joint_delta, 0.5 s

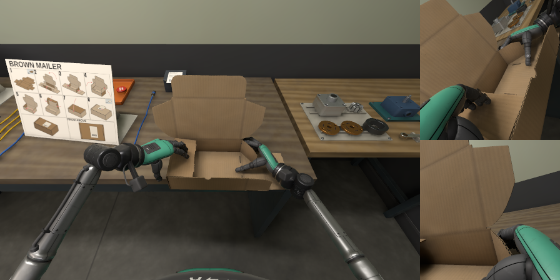R joints 0 22 -13 86 115 -28 -45, 498 -115 24, 28 84 -46, 91 -8 40, 96, tips 32 -10 123, 21 97 126, 4 106 125, -13 107 122, -28 104 102. L joints -2 26 -10 121 47 -64 -23, 416 117 75, 14 -17 -97, -69 69 -22, 96, tips 12 8 123, 21 -100 126, 4 -107 125, -12 -107 122, -28 -104 103. Torso joints 355. Base. Head 0 46. Camera 93 0 552, 68 0 -74, 0 -100 0

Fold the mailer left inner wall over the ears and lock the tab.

R500488507488502488471499t482498499i501495501m500500500r500500500l500500500 L523518494481540483461499t502504500i500503501m500504501r500500500l500499499 B500500500
